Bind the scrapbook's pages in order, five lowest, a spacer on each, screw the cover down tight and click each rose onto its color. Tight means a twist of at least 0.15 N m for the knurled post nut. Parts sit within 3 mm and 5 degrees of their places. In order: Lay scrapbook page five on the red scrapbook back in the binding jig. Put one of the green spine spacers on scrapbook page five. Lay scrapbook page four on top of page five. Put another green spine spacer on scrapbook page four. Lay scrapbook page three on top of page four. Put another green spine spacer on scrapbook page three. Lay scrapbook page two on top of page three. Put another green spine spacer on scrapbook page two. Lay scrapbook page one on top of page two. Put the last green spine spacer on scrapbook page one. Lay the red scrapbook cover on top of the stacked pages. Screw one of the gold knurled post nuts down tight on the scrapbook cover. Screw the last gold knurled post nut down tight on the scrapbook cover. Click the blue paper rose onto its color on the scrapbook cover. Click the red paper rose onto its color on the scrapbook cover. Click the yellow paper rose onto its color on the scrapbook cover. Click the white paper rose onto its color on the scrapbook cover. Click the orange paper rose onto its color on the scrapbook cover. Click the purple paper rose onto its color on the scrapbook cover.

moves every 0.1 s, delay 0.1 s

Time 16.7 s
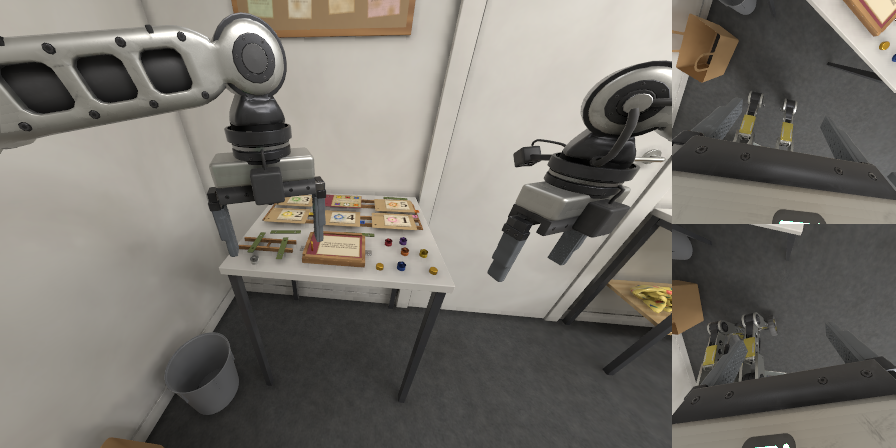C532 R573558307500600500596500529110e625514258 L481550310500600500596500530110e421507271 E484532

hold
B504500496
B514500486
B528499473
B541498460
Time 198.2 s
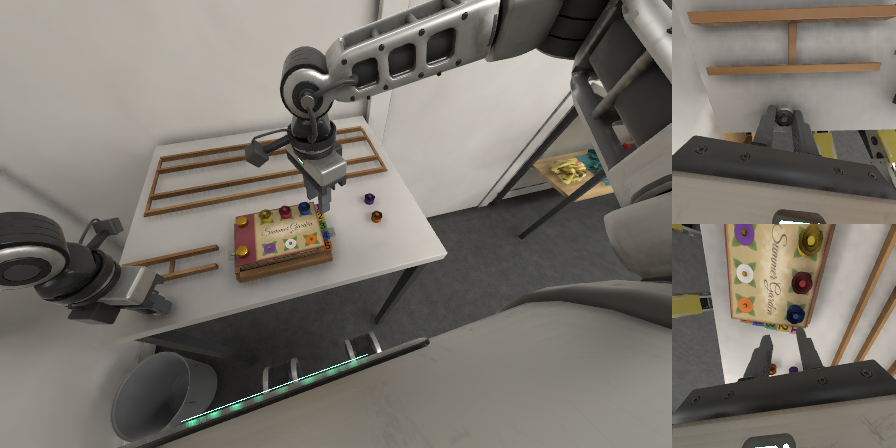C555 R495584318499600500439500579034e562509319 L422603271500600500600500502023e375532218 E483555

R551500507500494500500 L503470501
R549500507500494500500 L508468504500502500500
R541500506500495499500 L518477508500510500500
R532500505500496499500 L527488513500520500500e505494535
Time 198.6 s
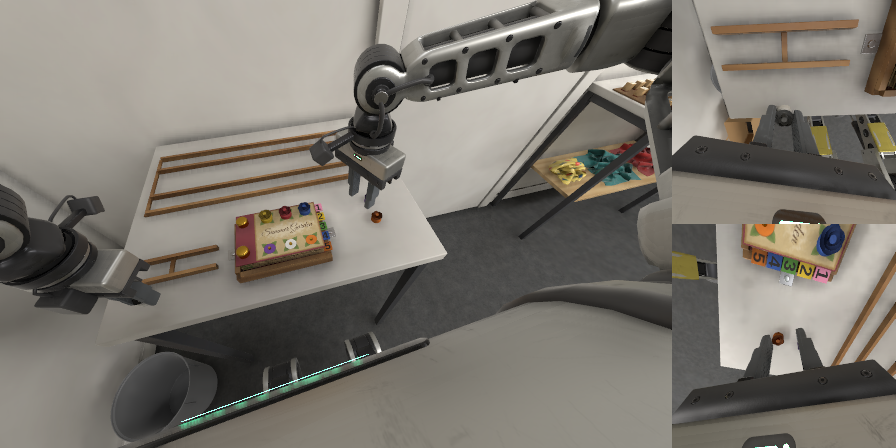C555 R517584321499600500432500573034e584510314 L424590272500600500600500499023e375529219 E483555

R522500504e519500489 L538494518500527500500e512496548
R515500502500498500500 L545493522500530500500e517498557
L549493523500531500500e523499559
L549493523500531499500e529497556
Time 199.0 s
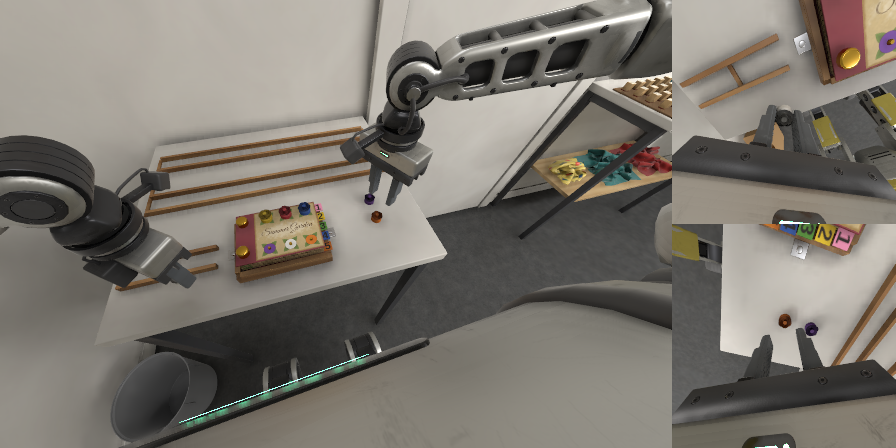C555 R525584322499600500429500570034e594511309 L441587280500600500592500460023e379527238 E483555

R500500500 L549493523500531499500
L549493523500531500500
L549493523501531500500
L547493522501530499500
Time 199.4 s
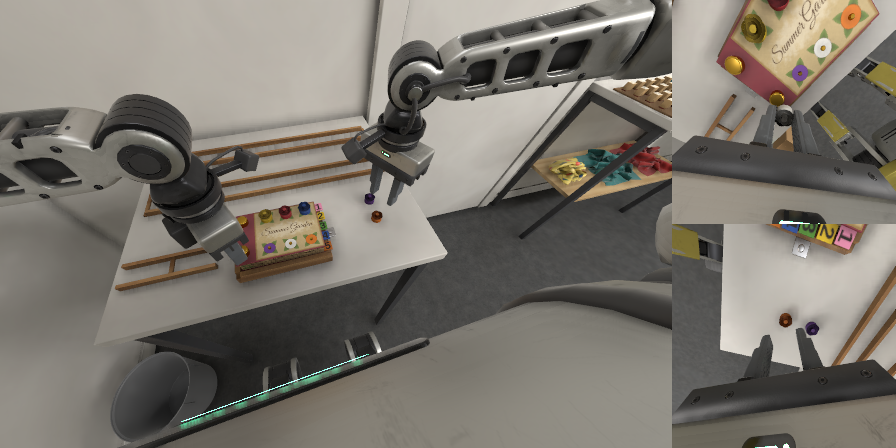C555 R525584322500600500429500570034e594511308 L462584290499600500564500423023e393525261 E483555

L541494519500526499500
L532495515500521500500
L522497510501514500500
L513498506501508499500
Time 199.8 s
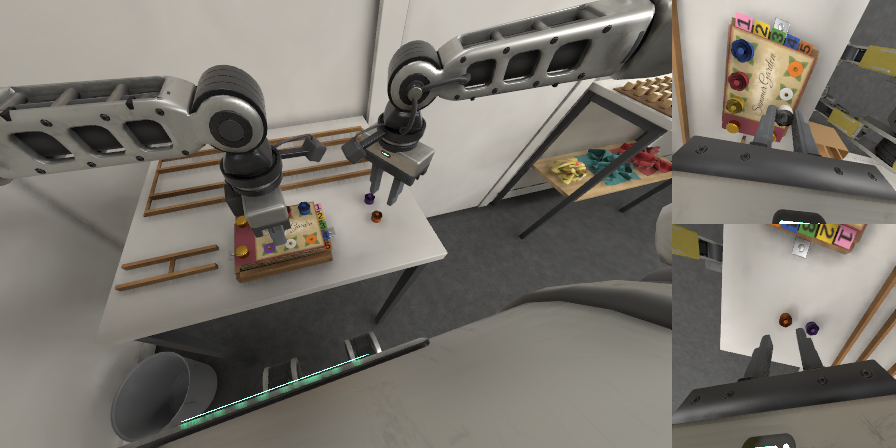C555 R525584322500600500429500570034e594511308 L478581298500600500533500406023e408525275 E483555

L506499503500504499500
hold
hold
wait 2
L500509499
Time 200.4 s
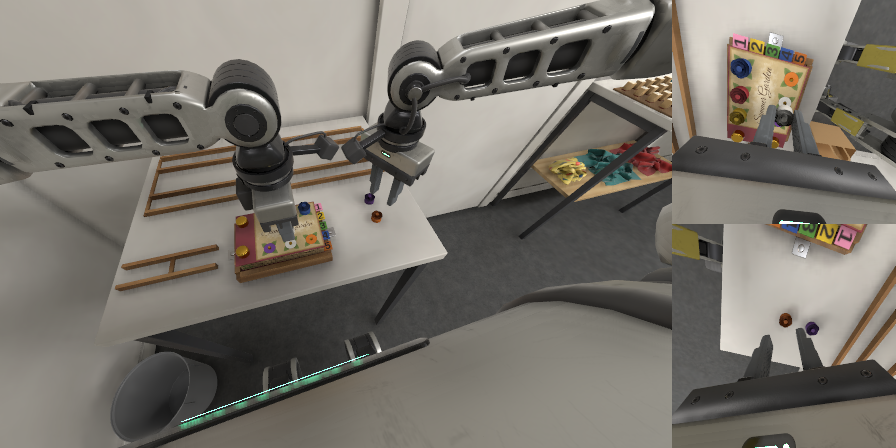C555 R525584322500600500429500570034e594511308 L480581299500600500528500404023e412525277 E483555

L499518498
L499520499
L500517499
L500513500e500502500
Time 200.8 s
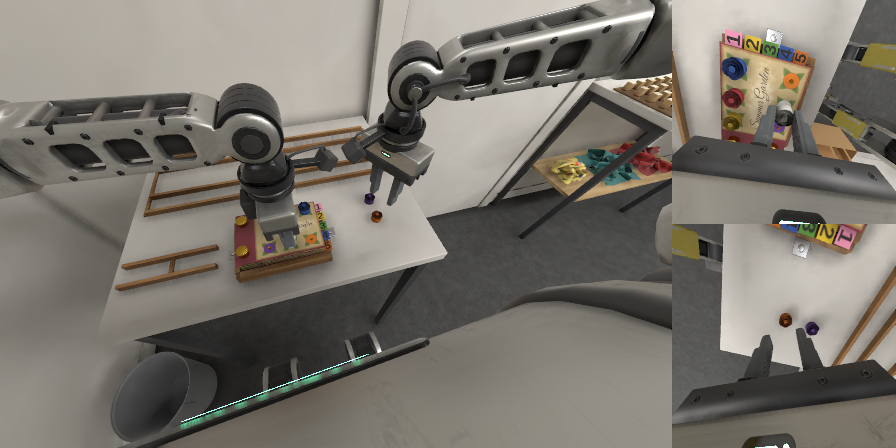C555 R525584322500600500429500570034e594511308 L480587299500600500528500404023e411528276 E483555

L500509500e500500500
L500506500e500501500
L500506500e501505500
Le501505500
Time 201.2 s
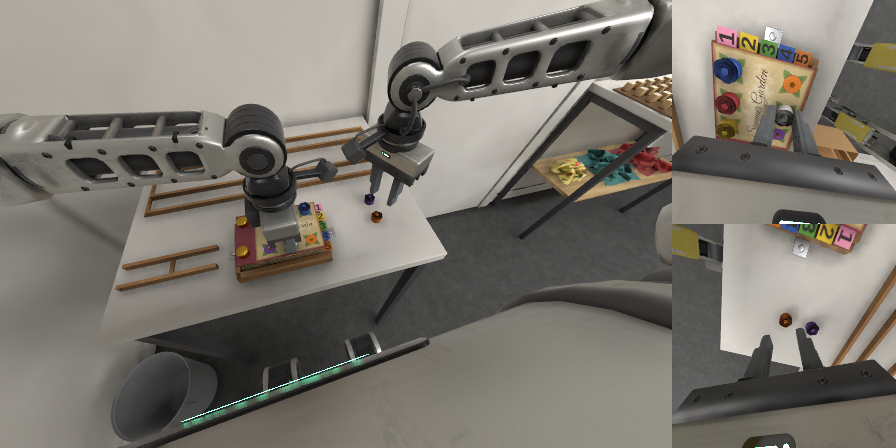C555 R525584322500600500429500571034e594511309 L480591299500600500528500404023e411529277 E483555

L500505500
hold
hold
R500511501 L500502500500500500511
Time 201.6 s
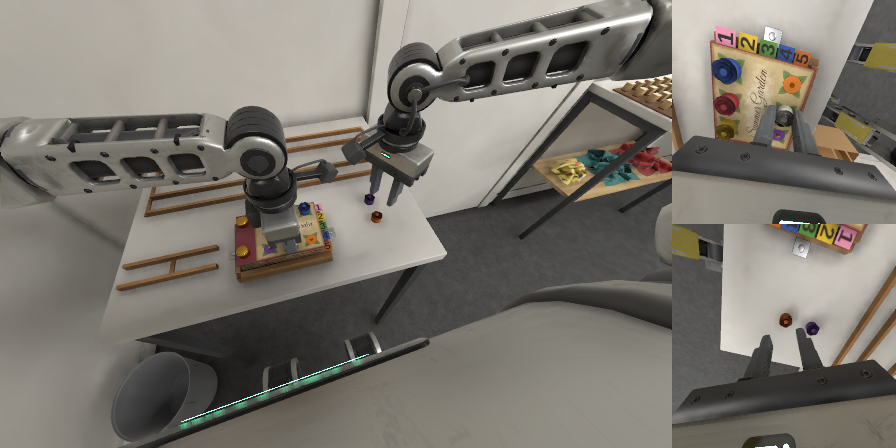C555 R525584322500600500429500571034e594511309 L480591299500600500528500404023e411530277 E483555

R500523502 L500500500
R499534502 L500499500
R499537502 L500496500
R500533501 L499488500
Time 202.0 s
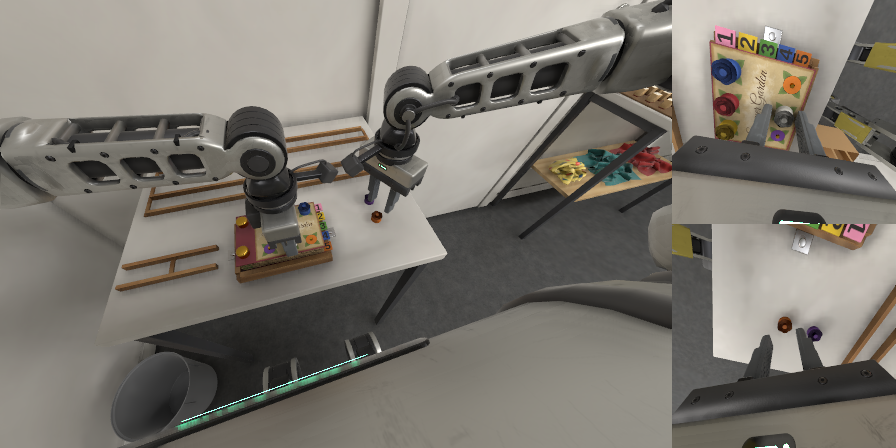C555 R525592323500600500429500571034e592515310 L480591299500600500528500404034e411530276 E483555

R500524501 L495480500500500500536
R500513500 L480481499
R500504500500500499466 L464486499
L454490499
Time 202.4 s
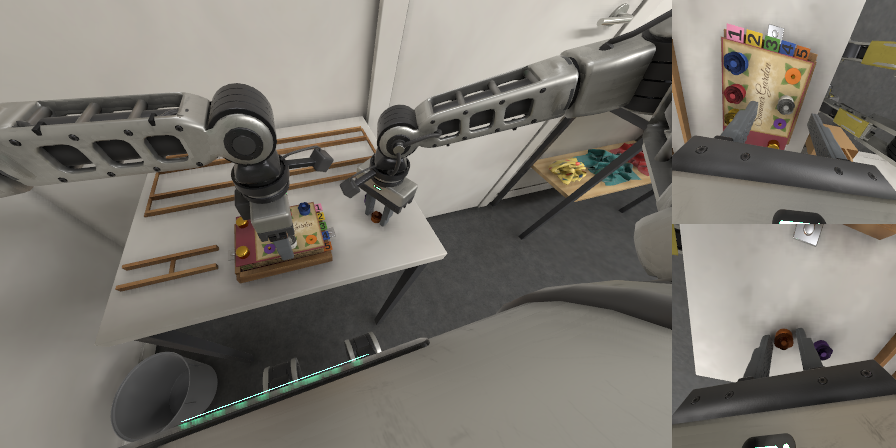C555 R525603323500600500429500570034e590520312 L476585298500600500528500404070e408527274 E483555

L451492499
R500500500 L450493499e466493466
R500498500e499496500 L449493499
R500488500 L449493499
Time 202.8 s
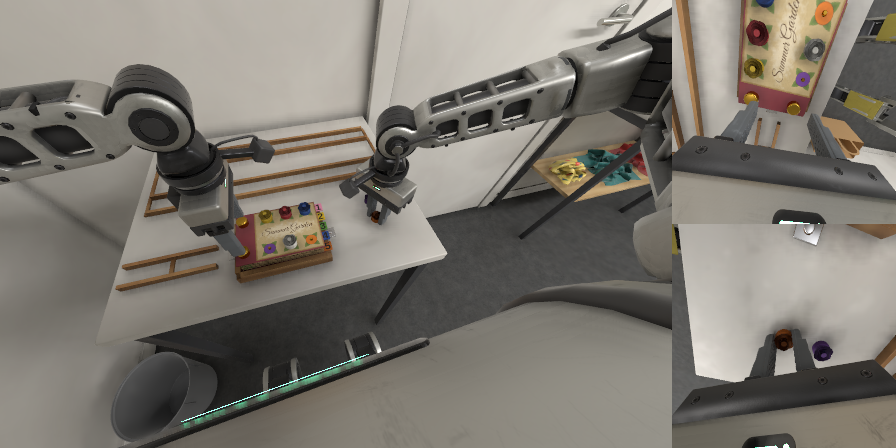C555 R525603323501600500429501570023e590520312 L456581298501600500528500404070e393524261 E483555

R497478498 L449493499
R485474491 L450493499
R472475483 L453493499
R462478477500500500500 L460494499
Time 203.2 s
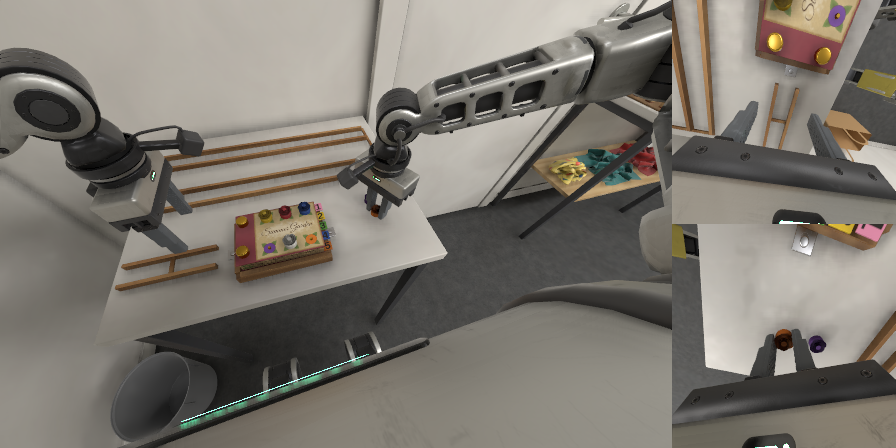C555 R522595322500600500429500571023e589516312 L434577297501600500528500404070e383523246 E483555

R458481474e462486513 L468496499
R456483473 L478497500
R456484474 L486498500
R461486477
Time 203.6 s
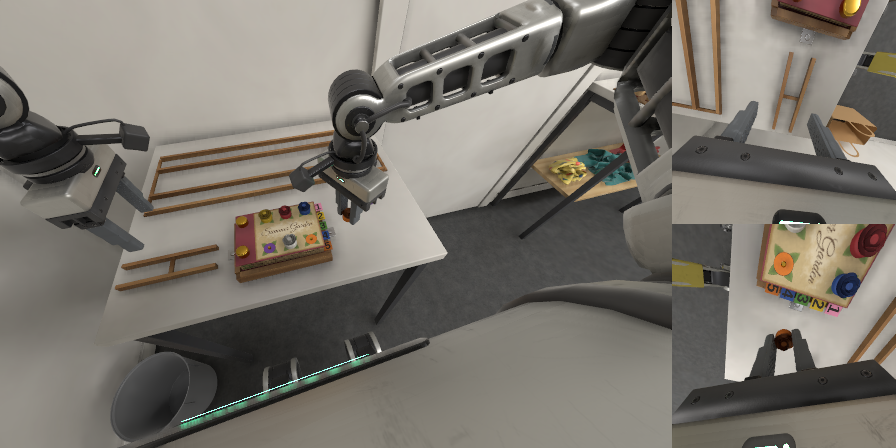C555 R505587311501600500429500570023e574510317 L420575296501600500528500404070e379523237 E483555

R468488480
R477491486
R486494491 L500500500
R493497496
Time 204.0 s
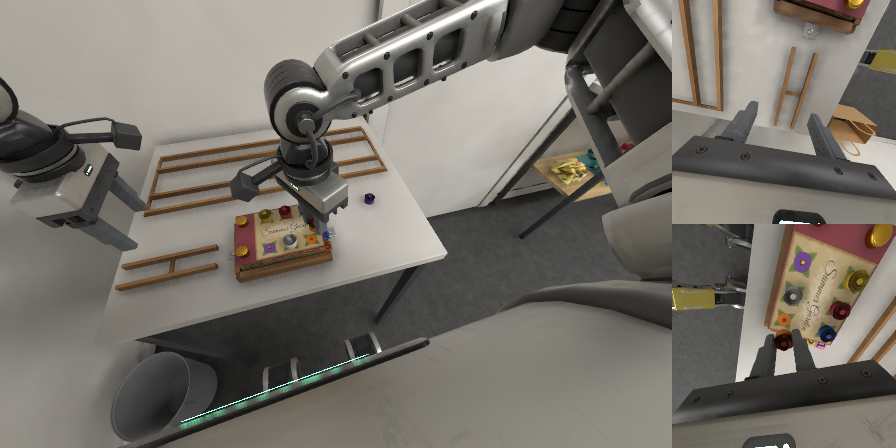C555 R492581302501600500429500571023e559507319 L419575296500600500528500404070e379523236 E483555

hold
hold
hold
hold
R500510500
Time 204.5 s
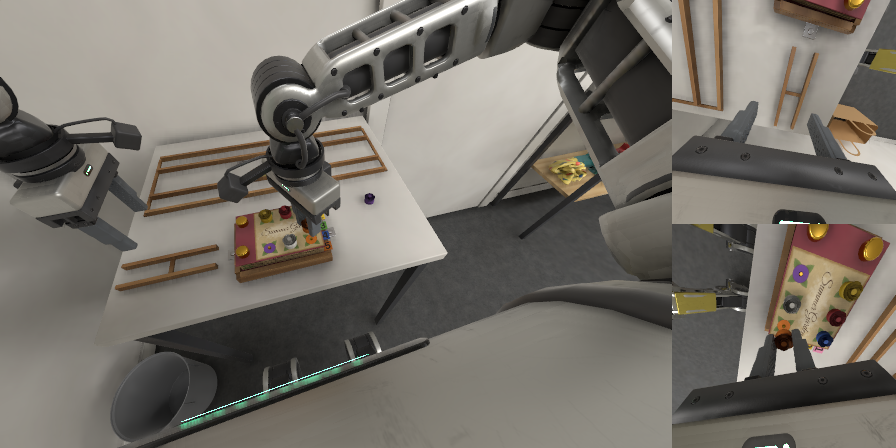C555 R490581301500600500429500571023e557507319 L419575296500600500528500404070e379523236 E483555

R500518500
R500520500
R500517500
R500513500
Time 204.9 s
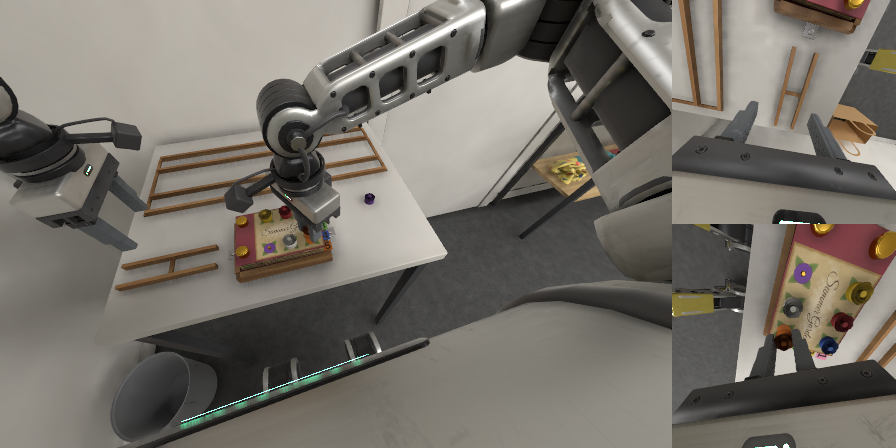C555 R490587301500600500429500571023e556510319 L419575296500600500528500404070e379523236 E483555

R500509500
R500506500
R500506500
R500506500
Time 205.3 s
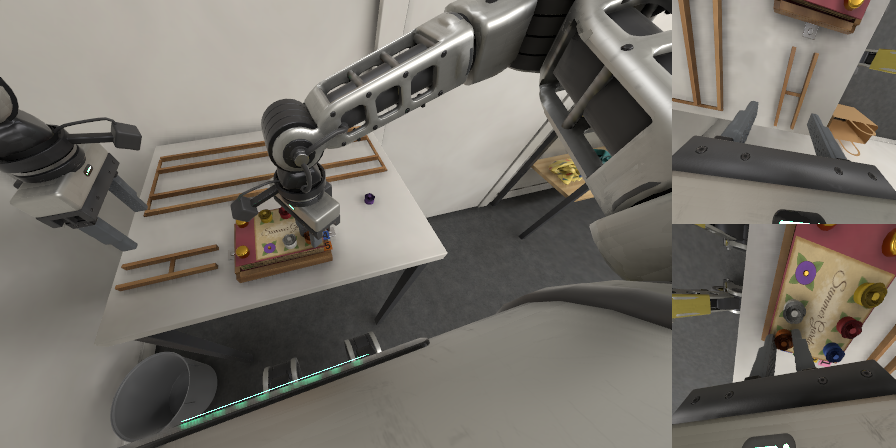C555 R490590301500600500429500571023e555512320 L419575296500600500528500404070e379523236 E483555

Re498500500
hold
hold
hold
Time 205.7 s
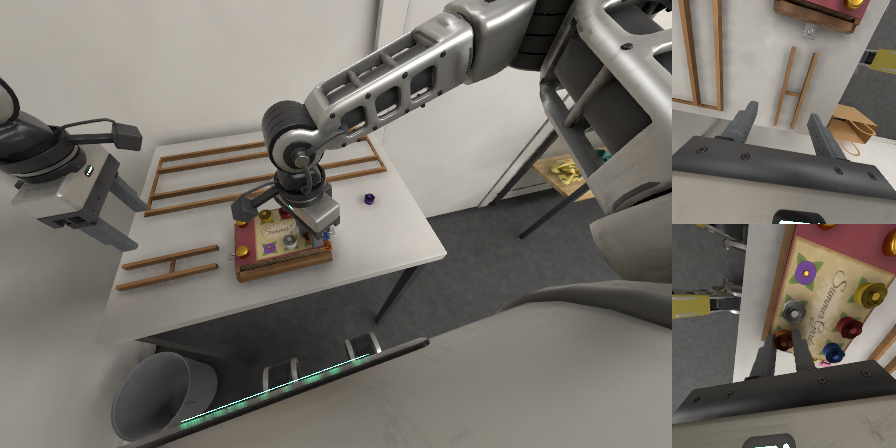C555 R490591301500600500429500571023e555512320 L419575296500600500528500404070e379523236 E483555

R500503500500500500511
R500500500
hold
R500497500
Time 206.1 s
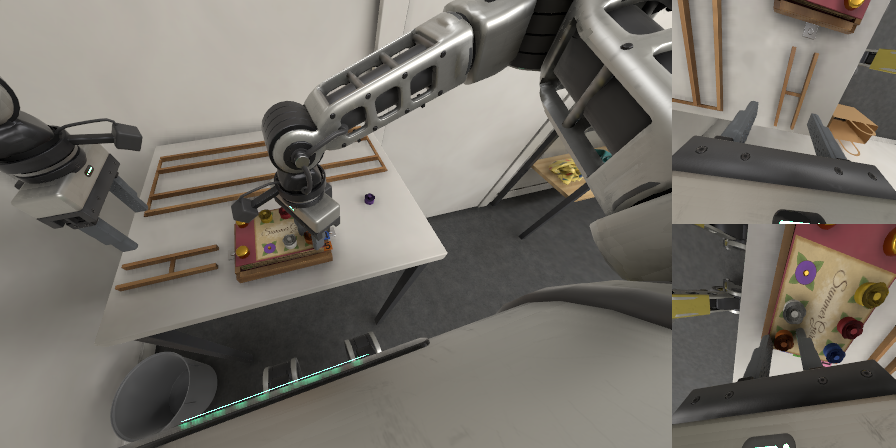C555 R490591301500600500429500571034e555512320 L419575296500600500528500404070e379523236 E483555

R500489500
R502482503
R512484513
R523491524
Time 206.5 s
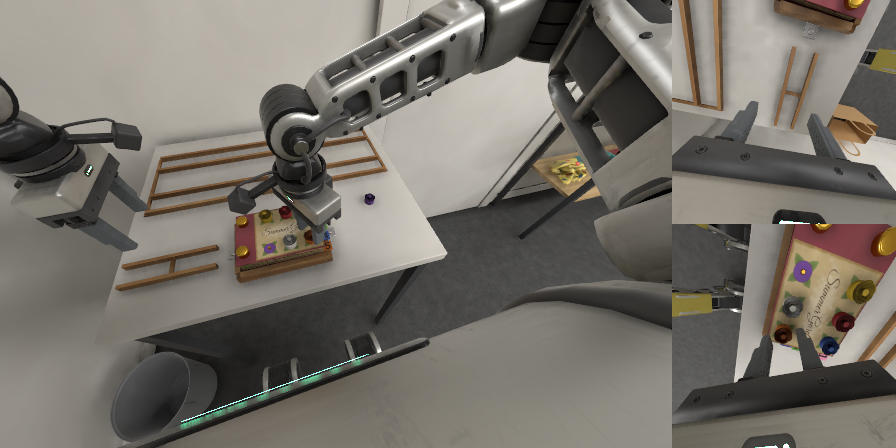C555 R491586302500600500429500571034e556510319 L419575296500600500528500404070e379523236 E483555

R529497531
R532499534
R533500535
R534501535
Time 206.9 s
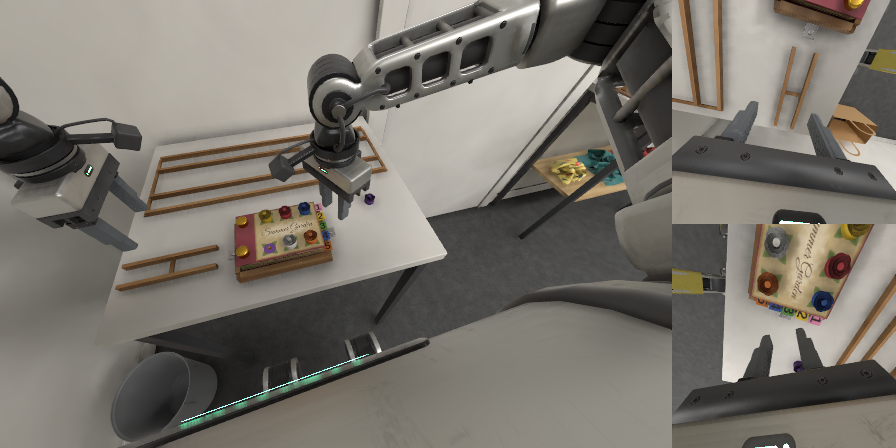C555 R503584316500600500429500571034e571510318 L419575296500600500528500404070e379523236 E483555

R533501534e527503491
R531501532e523501491
R526501528500500500500
R521500523
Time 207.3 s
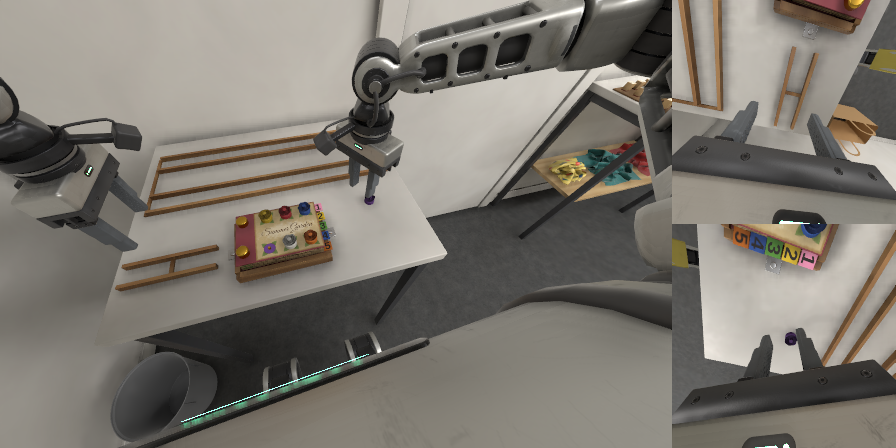C555 R516585330500600500429500571034e583511314 L419575296500600500528500404070e379523236 E483555

R515500516
R510500510
hold
hold
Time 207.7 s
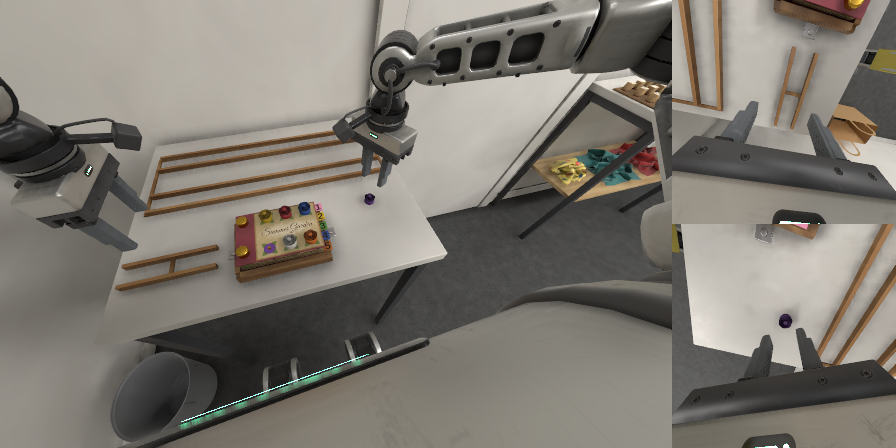C555 R522585336500600500429500571034e588512312 L419575296500600500528500404070e379523236 E483555

hold
R500500500
R500502500
R500511501
R499522501
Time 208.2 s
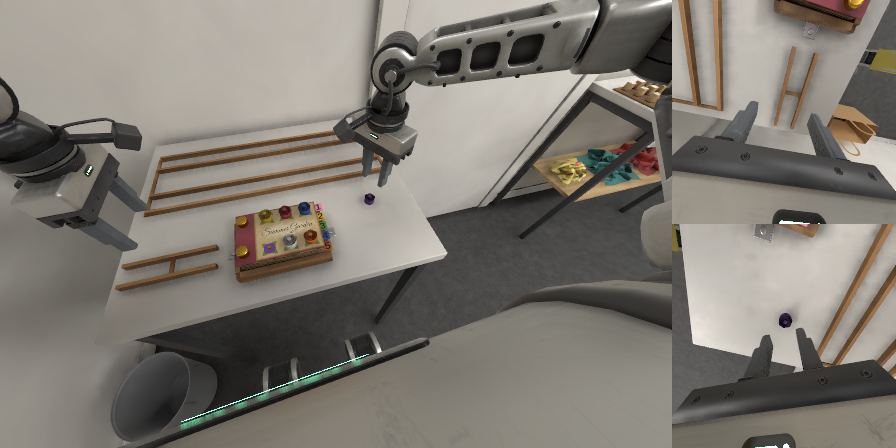C555 R522585336500600500429500571034e588512312 L419575296500600500528500404070e379523236 E483555

R499531501
R499535501
R500532501
R500524501
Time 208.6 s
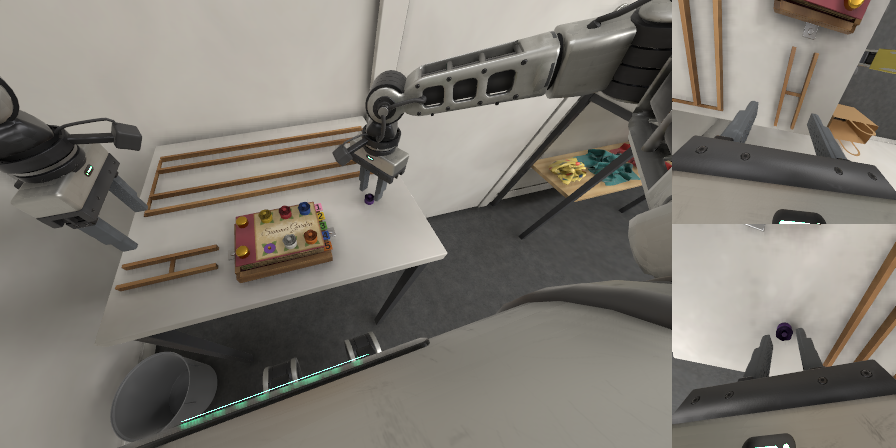C555 R522599337500600500429500571034e586518314 L419575296500600500528500404070e379523236 E483555

R500512501
hold
hold
R500499500500500500466
hold
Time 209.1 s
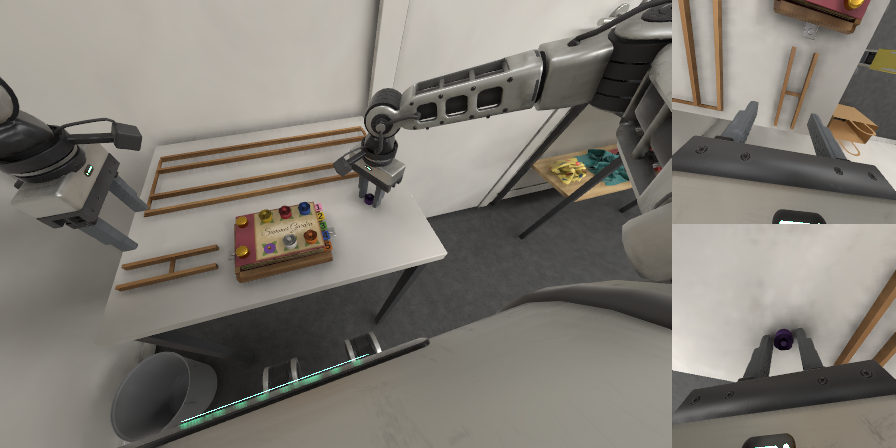C555 R522603337500600500429500571034e585521315 L419575296500600500528500404070e379523236 E483555

hold
hold
R499499500
R499489500
R500477500e502488498
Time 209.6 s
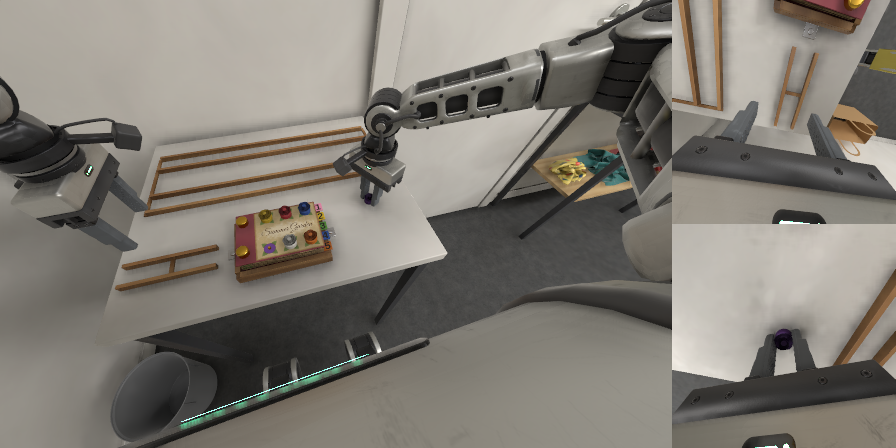C555 R522603337500600500429500571023e585521315 L419575296500600500528500404070e379523236 E483555

R500465499e504481496
R498459497
R484466488
R469479477
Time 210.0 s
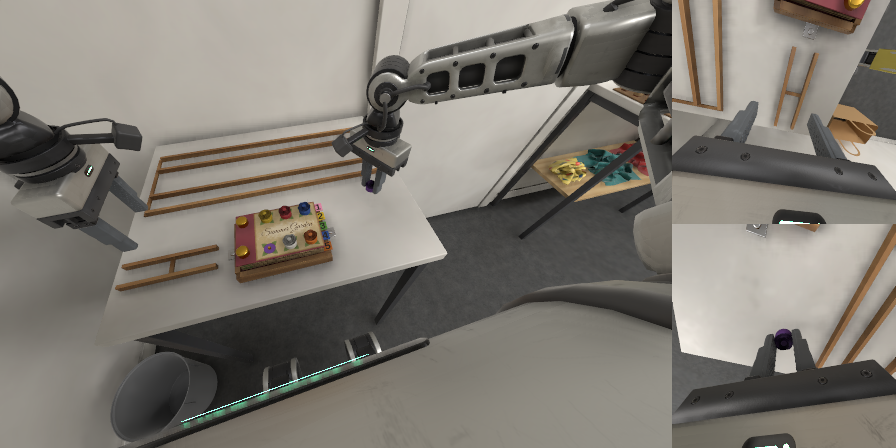C555 R521590337500600500429500571023e586514313 L419575296500600500528500404070e379523236 E483555

R460490469
R458495467
R458498467
R457498467e459493508
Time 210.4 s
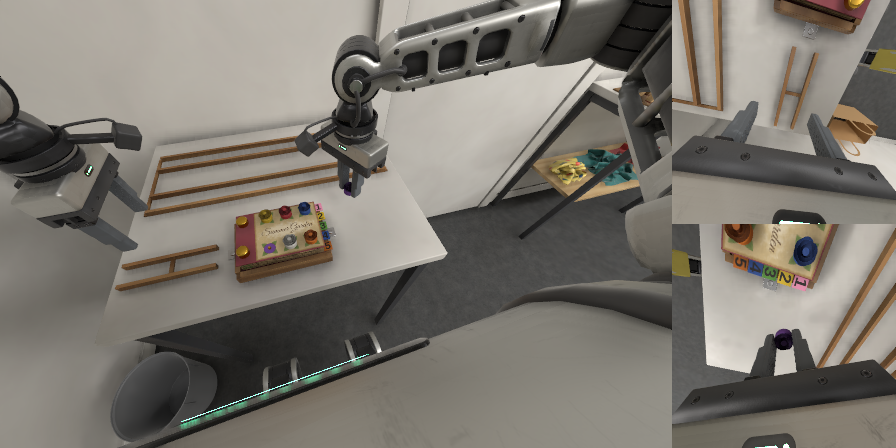C555 R506583325501600500429500571023e575510317 L419575296500600500528500404070e379523236 E483555

R457497467
R457497467
R458497467
R460497469
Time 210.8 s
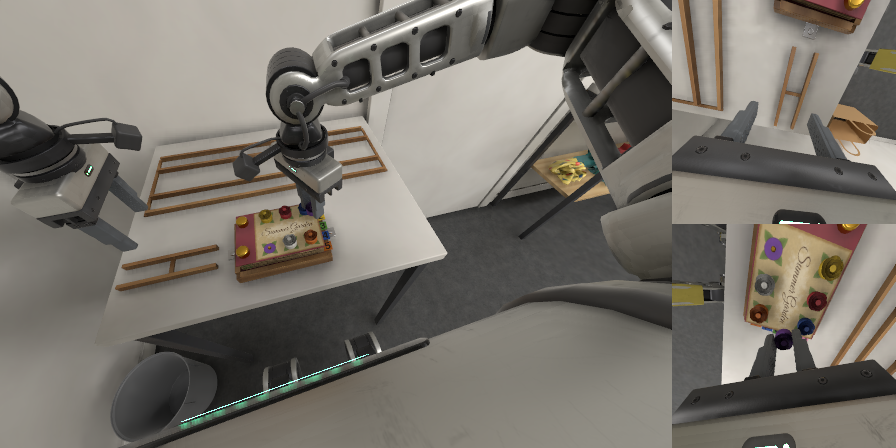C555 R488582310501600500429500571023e557508319 L419575296500600500528500404070e379523236 E483555

R465498474
R472498479
R481499485
R489499491
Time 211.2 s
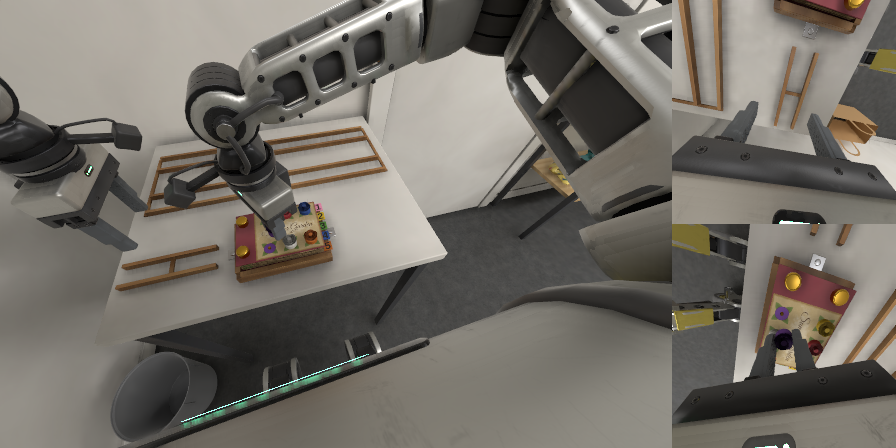C555 R473581298501600500429500571023e540508317 L419575296500600500528500404070e379523236 E483555

R495500496
hold
hold
hold
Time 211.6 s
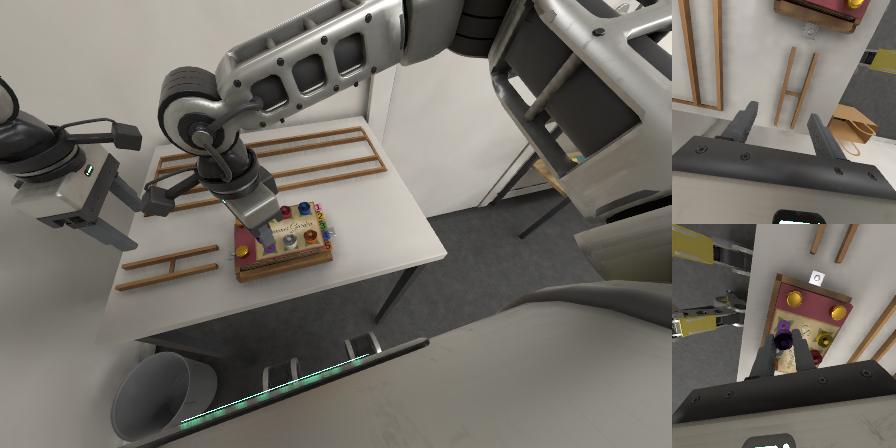C555 R470581296500600500429500571023e537508317 L419575296500600500528500404070e379523236 E483555

hold
R501509500
R501517500
R500520500
R500517501
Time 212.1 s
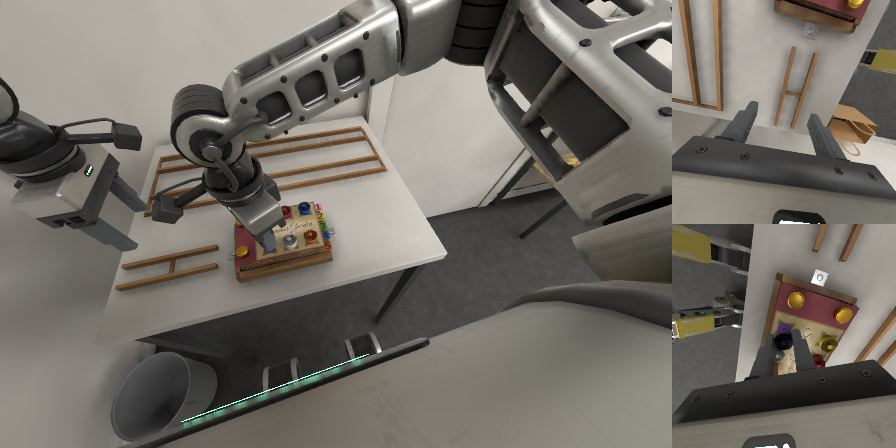C555 R471586296500600500429500571023e537510317 L419575296500600500528500404070e379523236 E483555

R500513500
R500508500
R500506500
R500506500
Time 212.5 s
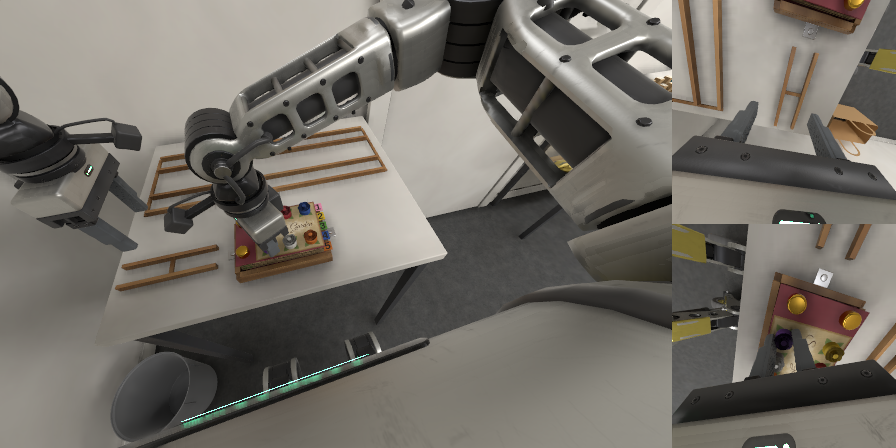C555 R470590296500600500429500571023e536513317 L419575296500600500528500404070e379523236 E483555

R500506500
hold
hold
R500502500500500500511
R500500500
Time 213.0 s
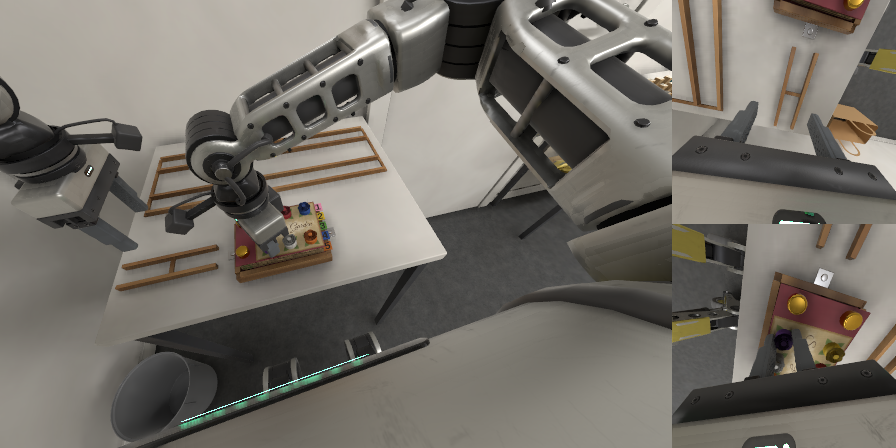C555 R470591296500600500429500571023e535513317 L419575296500600500528500404070e378523236 E483555

hold
R500496500
R501489501
R504480502500500500536
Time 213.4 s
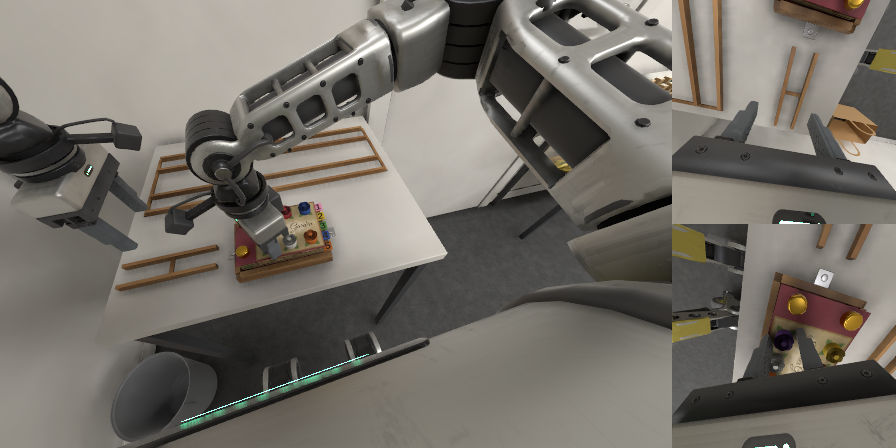C555 R470590296500600500429500571034e535513317 L419575296500600500528500404070e379523236 E483555

R518480509
R532486517
R541491521
R544492523e548491500
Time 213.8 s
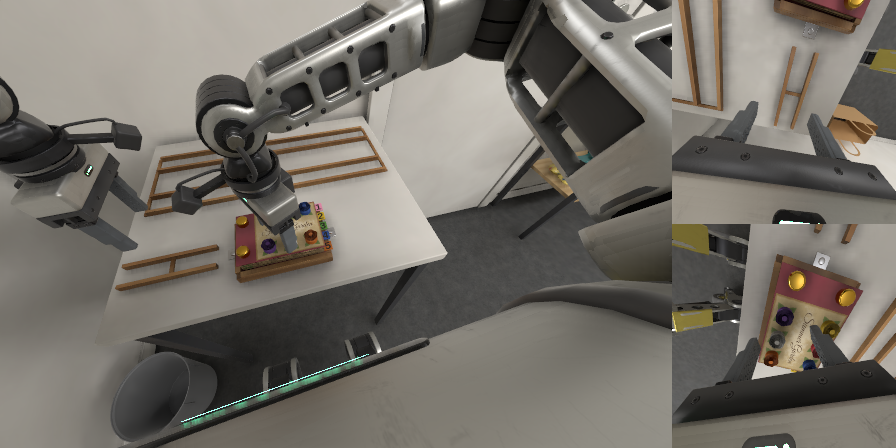C555 R478583300500600500429500571070e545509318 L419575296500600500528500404070e379523236 E483555

R545493523
R545493523
R546493523
R545492524
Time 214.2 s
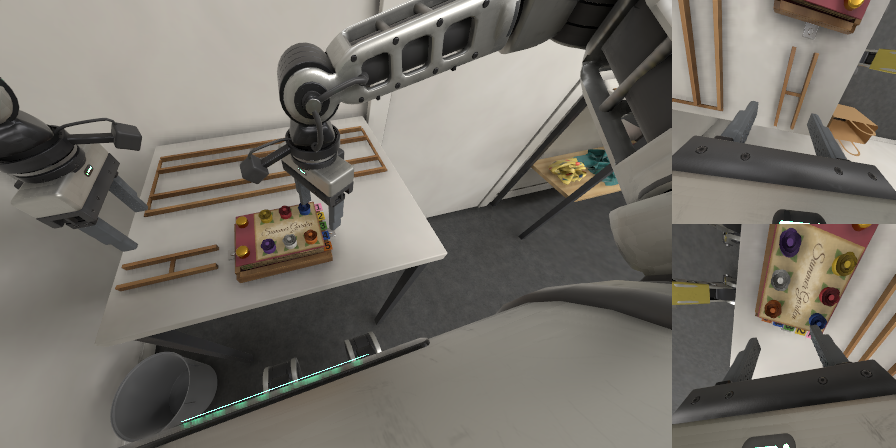C555 R497580310500600500429500571070e566506318 L419575296500600500528500404070e379523236 E483555

R544493523
R542494521
R536494518
R528495515
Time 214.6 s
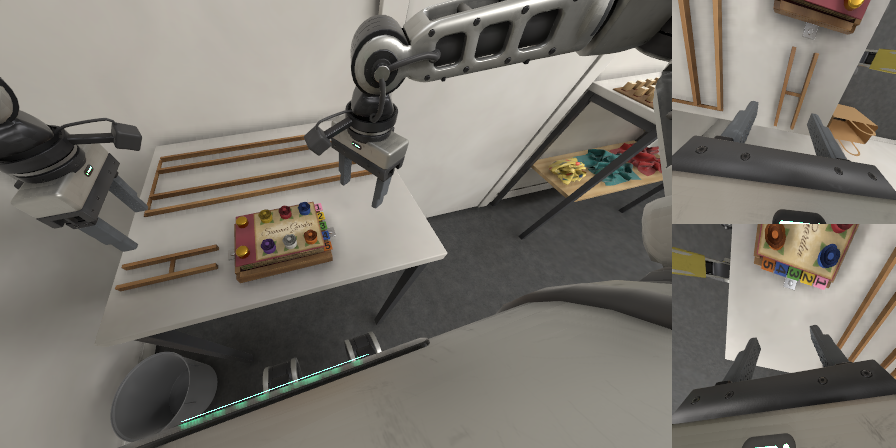C555 R515577320500600500429500571070e586508312 L419575296500600500528500404070e379523236 E483555

R519497511
R512499507
hold
hold
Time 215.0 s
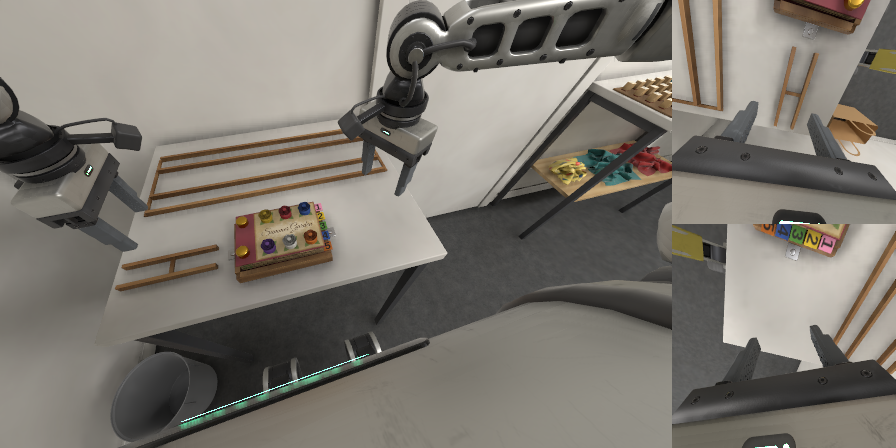C555 R524575325500600500429500571070e594509308 L419575296500600500528500404070e379523236 E483555

R500499500
hold
hold
hold
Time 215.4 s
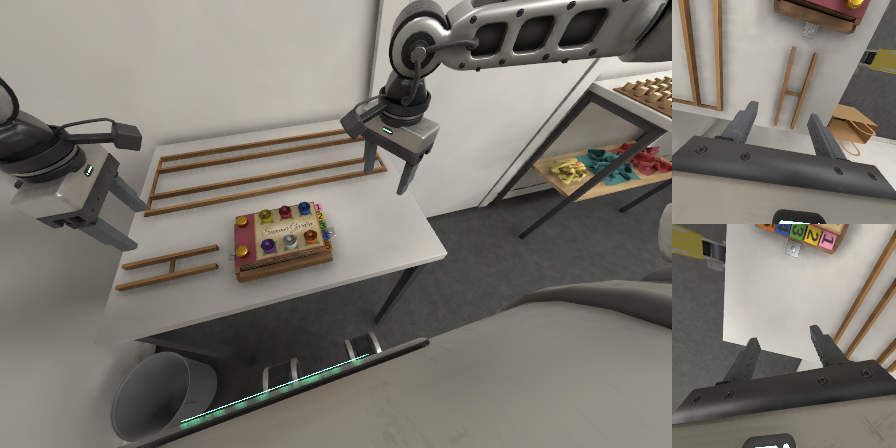C555 R525575325500600500429500571070e594509308 L419575296500600500528500404070e379523236 E483555

hold
hold
hold
hold
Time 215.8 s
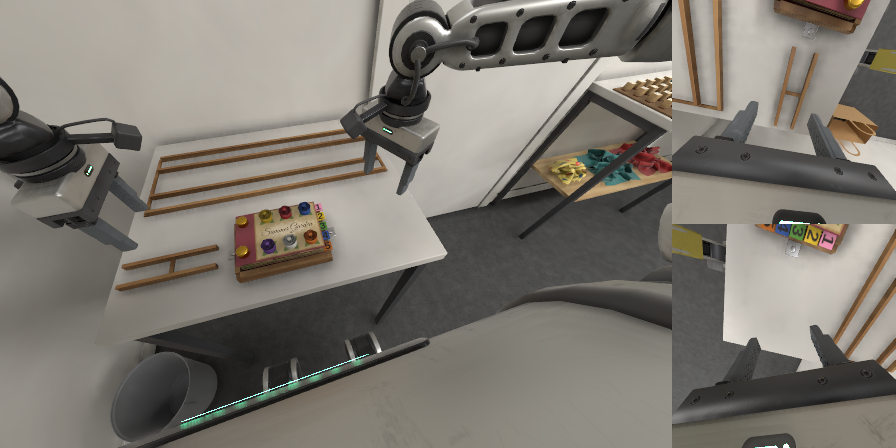C555 R525575325500600500429500571070e594509308 L419575296500600500528500404070e379523236 E483555

hold
hold
hold
hold
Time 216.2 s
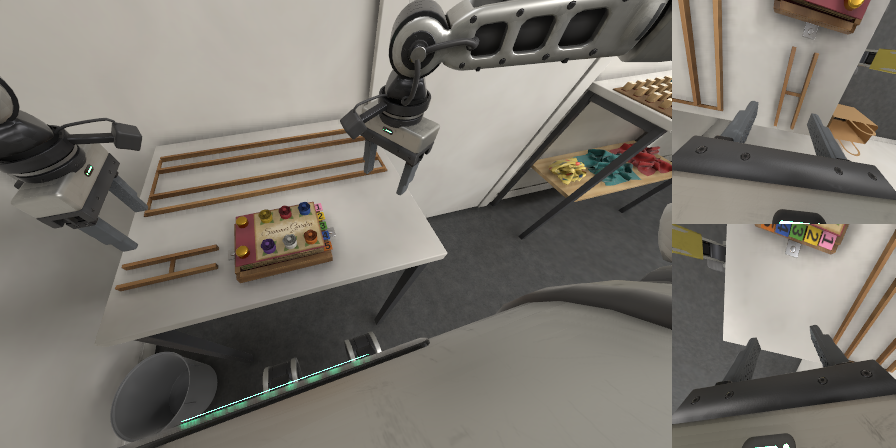C555 R525575325500600500429500571070e594509308 L419575296500600500528500404070e379523236 E483555

done
